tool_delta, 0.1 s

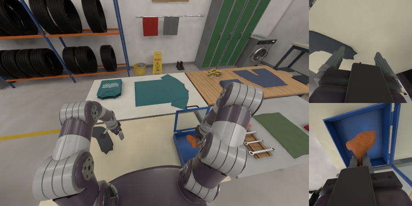R 300 687 317, -1 100 -1, -13 1 99, 17. L -279 716 377, -1 100 1, 81 1 -58, 94. Base. Camera 1652, 0 71 70, 100 0 0

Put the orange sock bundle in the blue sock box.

R493500500500499498493 L500500500 B500500500
